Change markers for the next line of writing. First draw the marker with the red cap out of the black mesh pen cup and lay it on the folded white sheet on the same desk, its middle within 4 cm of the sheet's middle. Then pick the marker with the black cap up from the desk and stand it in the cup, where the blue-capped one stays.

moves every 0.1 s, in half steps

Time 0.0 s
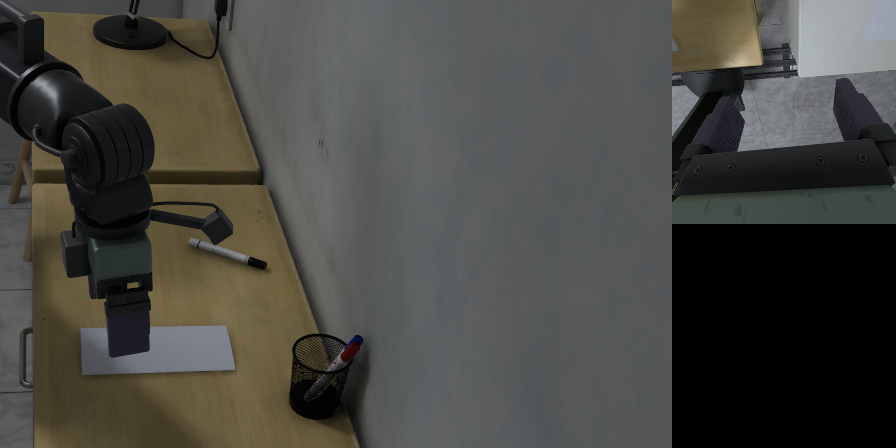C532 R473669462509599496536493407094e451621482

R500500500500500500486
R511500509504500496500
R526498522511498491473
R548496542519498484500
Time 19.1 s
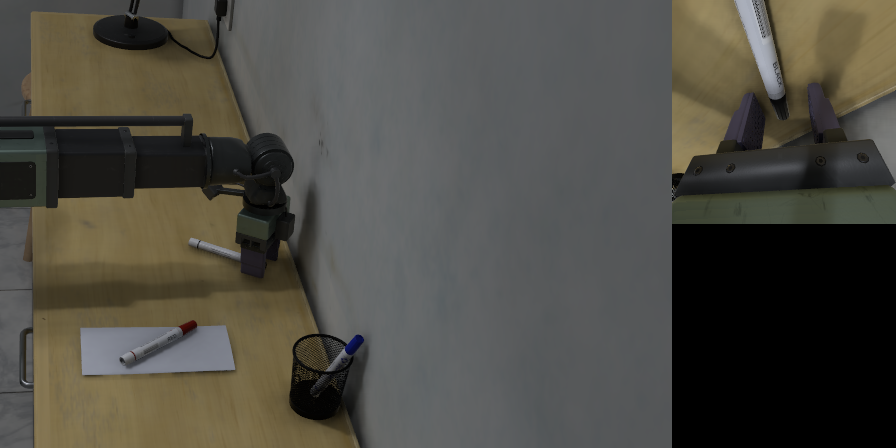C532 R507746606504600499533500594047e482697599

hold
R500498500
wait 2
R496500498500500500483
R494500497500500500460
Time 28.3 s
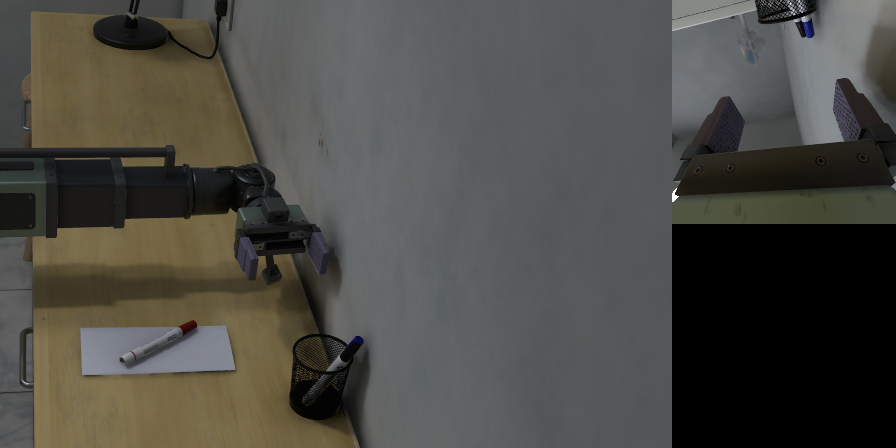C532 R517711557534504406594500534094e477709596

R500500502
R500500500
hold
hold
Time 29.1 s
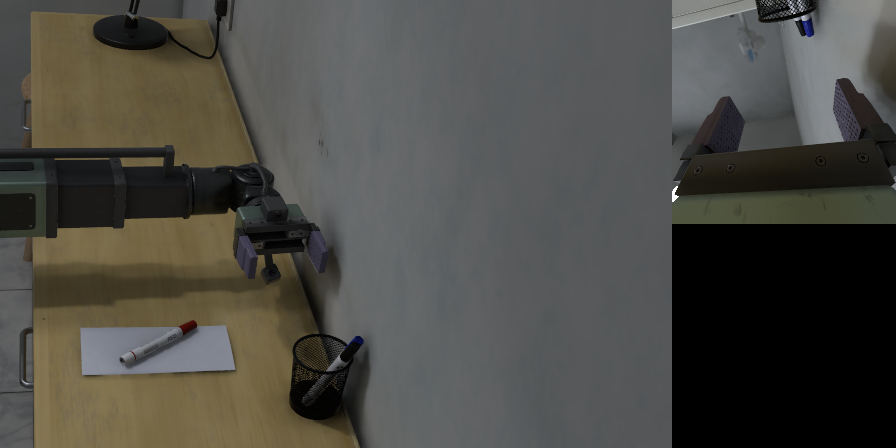C532 R517711558534503406594500534094e476709596

hold
hold
hold
hold
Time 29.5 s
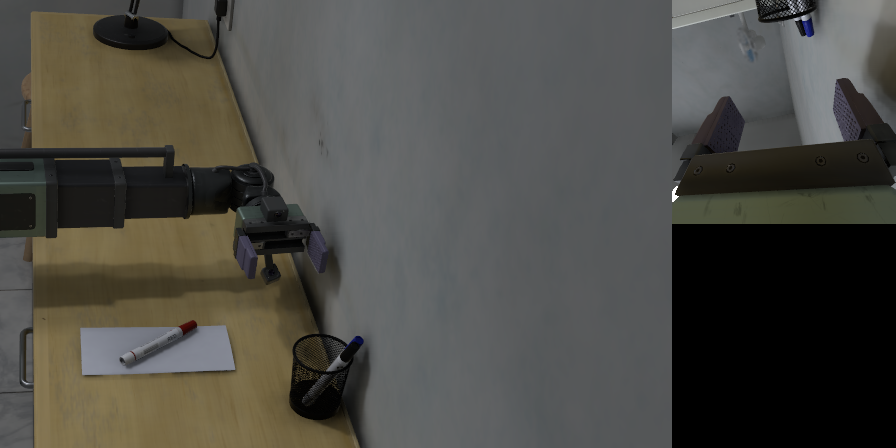C532 R517711558534503406594500534094e476709596

done
